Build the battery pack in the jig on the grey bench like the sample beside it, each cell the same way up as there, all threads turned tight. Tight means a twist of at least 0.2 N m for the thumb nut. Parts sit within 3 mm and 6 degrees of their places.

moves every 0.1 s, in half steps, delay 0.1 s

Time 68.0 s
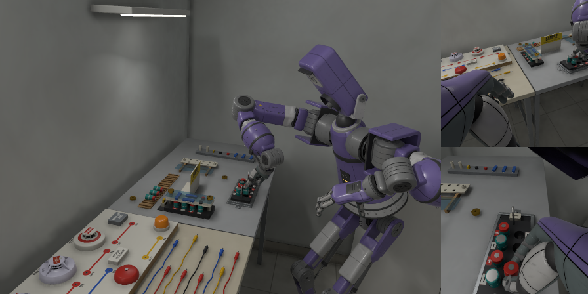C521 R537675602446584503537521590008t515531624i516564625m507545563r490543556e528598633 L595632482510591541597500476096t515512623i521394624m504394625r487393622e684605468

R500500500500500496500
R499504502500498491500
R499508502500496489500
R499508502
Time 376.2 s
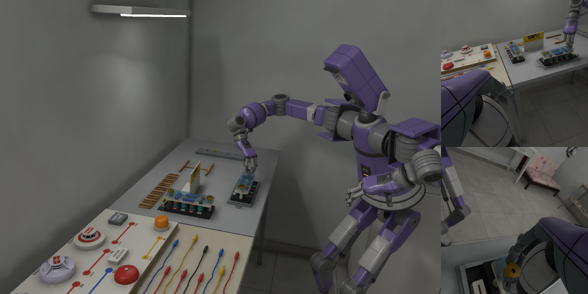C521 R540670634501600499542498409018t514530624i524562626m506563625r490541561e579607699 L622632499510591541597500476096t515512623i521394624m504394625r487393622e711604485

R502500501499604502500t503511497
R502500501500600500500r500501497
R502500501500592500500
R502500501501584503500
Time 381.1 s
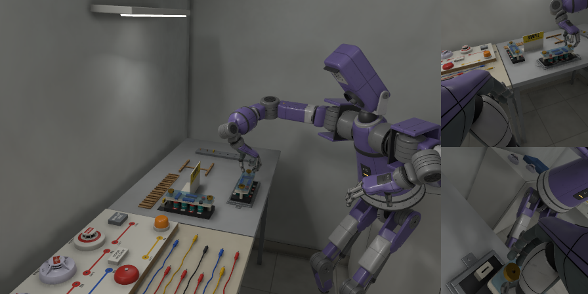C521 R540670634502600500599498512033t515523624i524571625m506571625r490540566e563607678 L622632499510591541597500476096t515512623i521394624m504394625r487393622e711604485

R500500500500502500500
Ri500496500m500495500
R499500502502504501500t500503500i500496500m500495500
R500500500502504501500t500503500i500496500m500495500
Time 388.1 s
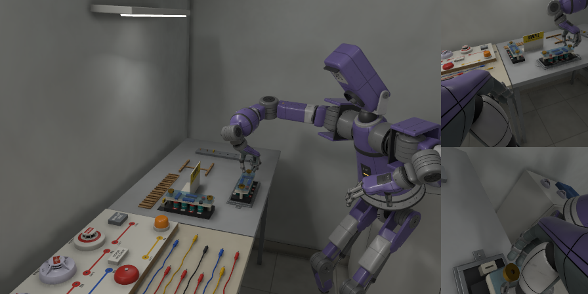C521 R540670634502600500585498553032t515523624i524570625m506570626r490540566e561606674 L622632499510591541597500476096t515512623i521394624m504394625r487393622e711603485

hold
hold
Ri500499500m500498499
R501500498502502501500t500504500i500495500m500494499
R501500498500504500500
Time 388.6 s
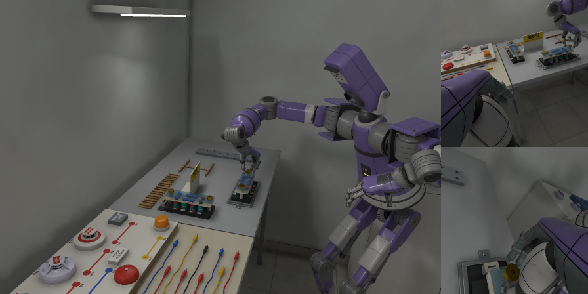C521 R540670634502600501581498559032t515523624i524570625m506570626r490540566e561606673 L622632499510591541597500476096t515512623i521394624m504394625r487393622e711603485

R500500500500504500500t500504500i500495500
R500500500500504500500t500504500i500495500m500496500
R500500500500510500500i500495500m500499500
R500500500500542500500t500503500i500495500m500501500
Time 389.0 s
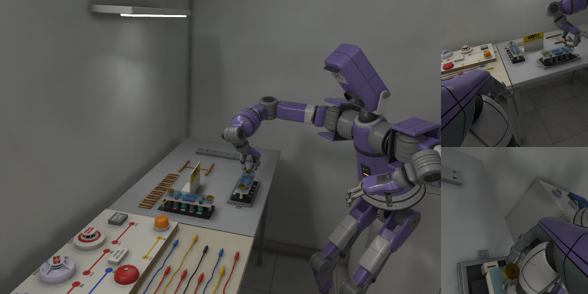C521 R540670634502600501582498557022t515527624i524564625m506565625r490540566e561606673 L622632499510591541597500476096t515512623i521394624m504394625r487393622e711603485

R499500502499578502500i500498499m500498499e511500525
R499502502500600500500t501511497i499494498m500494498r500500498
R499500502500608500500t503517495i498492497m500492497r500500497
R500500500500610500500t503515496m500493498
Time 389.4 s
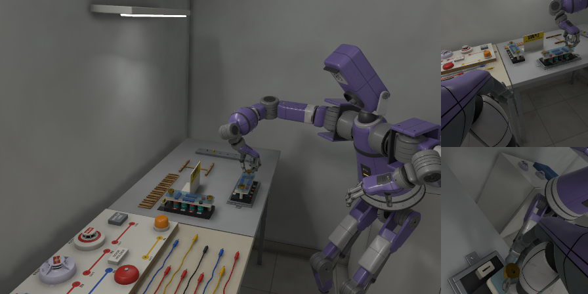C521 R540670634502600501599498512019t514529624i524562625m506564625r490541565e563607678 L622632499510591541597500476096t515512623i521394624m504394625r487393622e711604485

R502500501500610500500t503515496i498492498m500492498r500500497e549500571
R500500500500610500500r500500497
R500500500500610500500t502516495i499491497m499492497
R502500501499612502500t502514496i499492497r500500497
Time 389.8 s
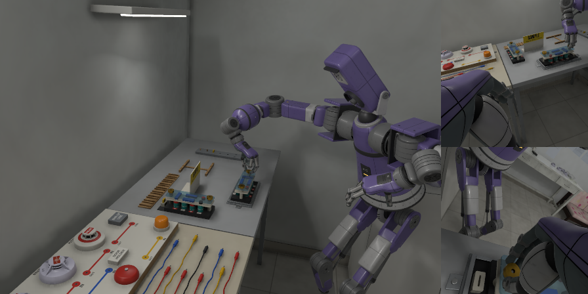C521 R540670634502600499577498437017t515530624i524562626m507563625r490541561e572608692 L622632499510591541597500476096t515512623i521394624m504394625r487393622e711604485

R501500503499608502500t502516495m499492497
R499500502500608500500t502518494i498491497m500491496r500501497
R500500500500604500500t503521493i498489497m500489496
R500500500499596502500
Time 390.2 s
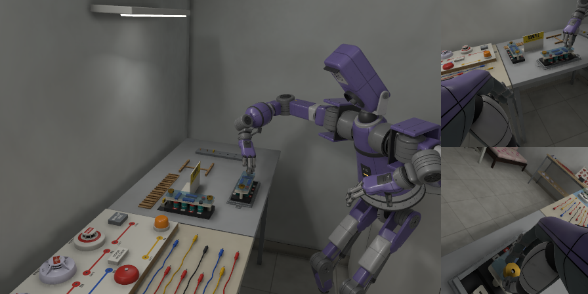C521 R540670634501600498508498400017t515530624i524562625m506563625r490541558e589608706 L622632499510591541597500477096t515512623i521394624m504394625r487393622e711604485

R500500500501584503500r500501499
R500502500502580501500m499489495e533506515 Le501500498
R502502501500580500500
R501500503500580500500
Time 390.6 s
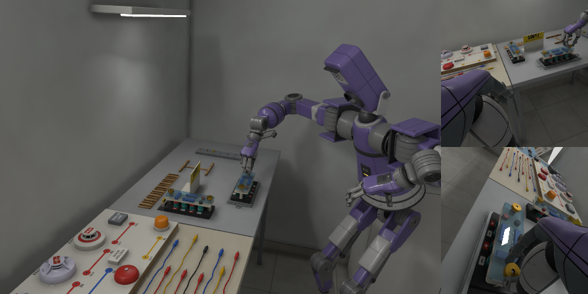C521 R540670634499600499447498416016t515531624i524561626m506563625r490542556e599608712 L622632499510591541597500476096t515512623i521394624m504394625r487393622e711604485

R499500502500576500500
R499500502500572500500
R499500502502568501500
R499500502502564501500t503518494i497490496m500489496r500501499
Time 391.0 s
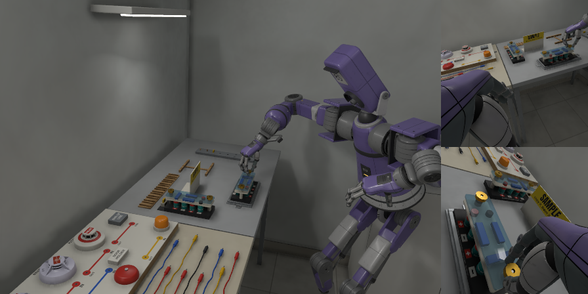C521 R541670634499600498410498456016t515531624i525561626m506564625r490542556e598609711 L622632499510591541597500476096t515512623i521394624m504394625r487393622e711604485

R499500502500558500500t504520493i497489496m500488495
R499500502500550500500t503518494i498490496m500489496
R499500502500546500500t503521493i498489496m500489495
R500500500503540499500t502518494i498490497m499490496
